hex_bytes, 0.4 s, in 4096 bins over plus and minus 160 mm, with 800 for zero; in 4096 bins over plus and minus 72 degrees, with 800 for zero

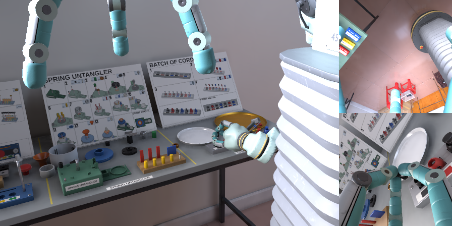R 154 478 1085, -41 15 90, 6 99 -14, 5, tips 0 -5 146, 11 7 146, -12 7 146. L -49 56 316, 0 100 0, -15 0 99, 142, tips 0 82 147, 71 -41 147, -71 -41 147. Base. Camera 553, -2 34 94, 100 5 0

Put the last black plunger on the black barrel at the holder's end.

803898828800800800FFF8007F180A81380280A7F880D80B800800800800800800000800800800800800800800800800800800800
